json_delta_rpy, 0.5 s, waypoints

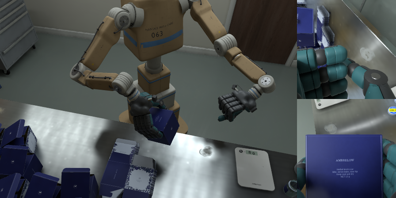R 554 -320 228, 53 40 -75, 50 -86 -10, 120, tips 0 -79 180, 43 67 183, 14 67 183, -14 67 183, -43 67 183. L 659 3 177, -14 -79 -59, 14 58 -81, 0, tips 0 0 181, 43 -9 145, 14 -9 145, -14 -9 145, -43 -9 145. Camera 1139 -732 1125, -60 36 -72, 52 85 0

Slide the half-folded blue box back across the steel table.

{"right": {"position": {"x": -42.5, "y": -107.8, "z": -6.3}, "rotation": {"roll": -2.4, "pitch": 5.8, "yaw": -26.0}, "grip": 0.67, "thumb": {"thumb_x": 0.0, "thumb_y": 3.3, "thumb_z": 0.8}, "index": {"index_x": 0.0, "index_y": -1.1, "index_z": 0.1}, "middle": {"middle_x": 0.0, "middle_y": -1.1, "middle_z": 0.1}, "ring": {"ring_x": 0.0, "ring_y": -1.1, "ring_z": 0.0}, "little": {"little_x": 0.0, "little_y": -2.1, "little_z": 0.1}}, "left": {"position": {"x": 5.4, "y": 16.2, "z": 5.5}, "rotation": {"roll": 0.1, "pitch": 0.0, "yaw": 0.0}, "thumb": {"thumb_x": 0.0, "thumb_y": -0.2, "thumb_z": 0.0}, "index": {"index_x": 0.0, "index_y": -1.0, "index_z": 0.0}, "middle": {"middle_x": 0.0, "middle_y": 0.2, "middle_z": 0.1}, "ring": {"ring_x": 0.0, "ring_y": 0.2, "ring_z": 0.1}, "little": {"little_x": 0.0, "little_y": -0.2, "little_z": -0.2}}}
